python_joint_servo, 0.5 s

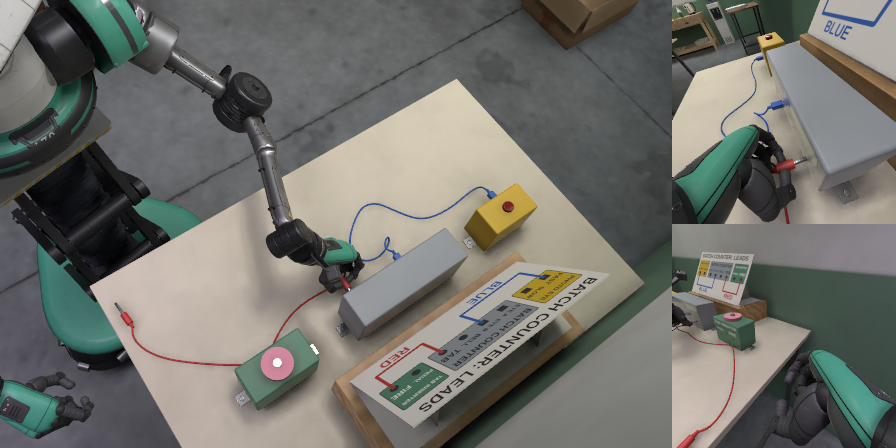R joints 103 90 -112 122 -93 23 -145, 474 -240 110, 7 55 -83, 99 5 12, 13, tips 17 27 106, 17 67 108, 6 43 74, -10 40 66, -21 39 60. L joints 57 28 -48 77 17 -92 119, 651 248 27, 36 -19 -91, -15 -98 15, 2, tips 18 -35 105, 19 -58 108, 6 -45 63, -10 -43 55, -22 -42 51. Torso joints 243. Base. Camera 842 -118 1202, -23 35 -91, 73 68 8
right.servo_j([1.802, 1.569, -1.954, 2.125, -1.618, 0.399, -2.526])
right.gripper.move(0.013)
right.move_thumb(0.017, 0.027, 0.106)
right.move_index(0.017, 0.067, 0.108)
right.move_middle(0.006, 0.043, 0.074)
right.move_ring(-0.010, 0.040, 0.066)
right.move_little(-0.021, 0.039, 0.060)
left.servo_j([0.997, 0.493, -0.834, 1.344, 0.289, -1.613, 2.078])
left.gripper.move(0.002)
left.move_thumb(0.018, -0.035, 0.105)
left.move_index(0.019, -0.058, 0.108)
left.move_middle(0.006, -0.045, 0.063)
left.move_ring(-0.010, -0.043, 0.055)
left.move_little(-0.022, -0.042, 0.051)
torso.move(0.243)
base.move(0.000, 0.000, 0.000)

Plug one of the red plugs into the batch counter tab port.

right.servo_j([1.802, 1.568, -1.955, 2.123, -1.615, 0.398, -2.528])
right.move_index(0.017, 0.066, 0.108)
right.move_little(-0.021, 0.039, 0.059)
left.servo_j([1.029, 0.452, -0.839, 1.272, 0.274, -1.601, 2.077])
left.gripper.move(0.000)
left.move_thumb(0.020, -0.049, 0.099)
left.move_index(0.021, -0.044, 0.099)
left.move_ring(-0.010, -0.043, 0.056)
